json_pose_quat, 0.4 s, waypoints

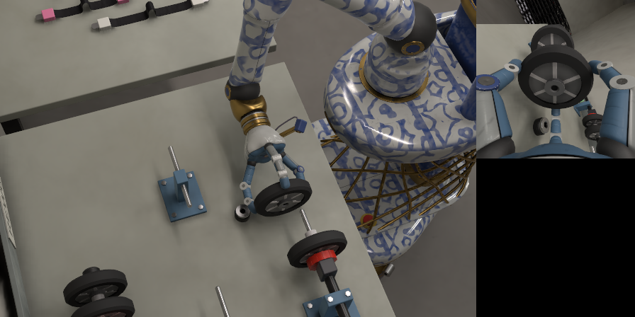R 434 214 88, 5 100 -7, 87 -1 50, 111, tips 0 -64 147, 53 32 147, -55 32 146. Base. Camera 810 806 1537, -20 -43 -88, -93 37 3
{"arm": {"position": [0.434, 0.214, 0.088], "rotation": [0.325, -0.382, -0.624, -0.600], "gripper": 0.111, "thumb": [0.000, -0.064, 0.147], "index": [0.053, 0.032, 0.147], "middle": [-0.055, 0.032, 0.146]}, "base": [0.000, 0.000, 0.000]}

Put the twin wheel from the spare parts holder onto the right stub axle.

{"arm": {"position": [0.410, 0.238, 0.088], "rotation": [0.330, -0.378, -0.623, -0.600], "gripper": 0.096, "thumb": [0.000, -0.011, 0.135], "index": [-0.010, -0.005, 0.118], "middle": [0.010, -0.006, 0.118]}}
